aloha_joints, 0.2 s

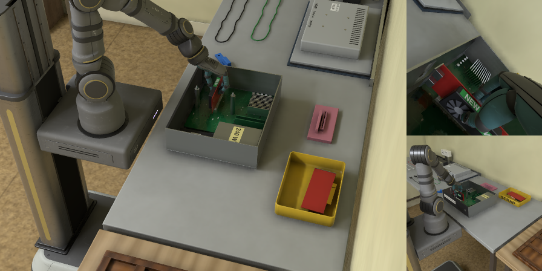R joints -25 -5 19 140 -56 28 89, 349 193 66, 0 -2 -100, 100 3 0, 9, tips 11 27 104, 16 48 105, 2 48 105. Torso joints 443. Base. Camera 747 -1154 1201, -23 69 -69, 95 30 -1
[-0.443, -0.092, 0.325, 2.436, -0.971, 0.496, 1.549, 0.11, 0.011, 0.027, 0.104, 0.016, 0.048, 0.105, 0.002, 0.048, 0.105, 0.443, 0.000, 0.000, 0.000]

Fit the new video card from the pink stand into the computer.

[-0.434, -0.052, 0.337, 2.445, -1.056, 0.482, 1.639, 0.00, 0.019, 0.070, 0.074, 0.015, 0.017, 0.086, 0.005, 0.031, 0.096, 0.442, 0.000, 0.000, 0.000]
